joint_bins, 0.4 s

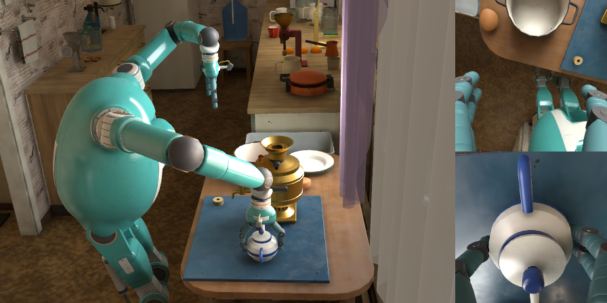R joints 86 78 -102 100 -87 56 51, 434 -368 58, -1 0 -100, -98 21 1, 93, tips 0 -57 146, 12 53 147, -12 53 147. L joints 107 79 -68 124 -65 95 -19, 348 205 350, 1 0 -100, 0 -100 0, 126, tips 0 75 145, 12 -74 147, -12 -74 147. Torso joints 474. Camera 232 -1825 1085, 7 90 -43, 99 -10 -6

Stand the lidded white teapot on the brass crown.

152 144 132 139 144 153 123 158 128 128 128 128 128 128 128 128 128 127 128 127 128 127 128 128 255 128 128 128 128 128 128 128 128 128 129
